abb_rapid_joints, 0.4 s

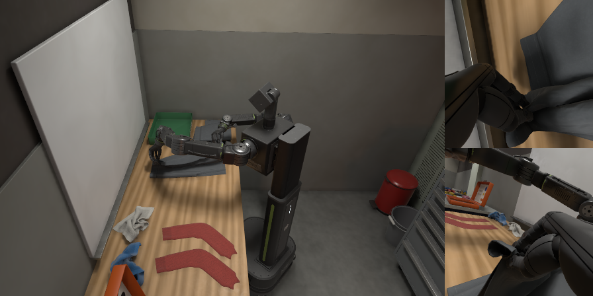R joints 57 39 -69 101 136 -55 -48, 391 17 149, -48 52 -71, 11 83 54, 0, tips 13 30 104, 18 41 105, 3 43 108, -11 39 102, -24 40 92. L joints 95 36 -114 65 75 -74 24, 613 348 85, -42 45 -79, -90 -7 43, 0, tips 14 -27 104, 18 -40 105, 4 -37 105, -11 -38 102, -24 -40 92. Torso joints 683. Base. Camera -645 1173 1254, 53 -61 -59, -74 -67 2
T_ROB_R: MoveAbsJ [57.0,39.1,-69.3,101.2,135.6,-54.5,-48.0], vmax, fine, tool0;
T_ROB_R: g_MoveTo 0.0;
T_ROB_R: Set_thumb [12.5,29.7,104.1];
T_ROB_R: Set_index [18.1,40.9,105.1];
T_ROB_R: Set_middle [3.5,42.6,107.6];
T_ROB_R: Set_ring [-10.9,38.6,102.4];
T_ROB_R: Set_little [-23.5,39.8,91.7];
T_ROB_L: MoveAbsJ [95.1,36.4,-114.3,65.4,74.8,-73.8,23.8], vmax, fine, tool0;
T_ROB_L: g_MoveTo 0.0;
T_ROB_L: Set_thumb [13.9,-26.9,104.2];
T_ROB_L: Set_index [17.8,-39.6,104.7];
T_ROB_L: Set_middle [3.8,-36.7,104.7];
T_ROB_L: Set_ring [-10.6,-38.3,102.2];
T_ROB_L: Set_little [-23.7,-39.8,91.7];
Set_torso [683.1];
Set_base [0.0,0.0,0.0];

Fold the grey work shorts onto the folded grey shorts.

T_ROB_R: MoveAbsJ [53.1,38.0,-67.6,89.4,141.1,-62.5,-58.3], vmax, fine, tool0;
T_ROB_R: Set_thumb [18.4,68.1,81.2];
T_ROB_R: Set_index [13.9,17.8,91.8];
T_ROB_R: Set_middle [4.5,26.1,97.7];
T_ROB_R: Set_ring [-10.6,38.4,101.6];
T_ROB_L: MoveAbsJ [92.5,24.3,-119.4,50.0,79.3,-75.8,18.5], vmax, fine, tool0;
T_ROB_L: Set_thumb [18.7,-66.4,81.2];
T_ROB_L: Set_index [14.3,-17.2,91.5];
T_ROB_L: Set_middle [4.8,-27.5,98.1];
T_ROB_L: Set_ring [-10.5,-37.9,102.5];
T_ROB_L: Set_little [-23.6,-39.8,91.7];
Set_torso [684.0];
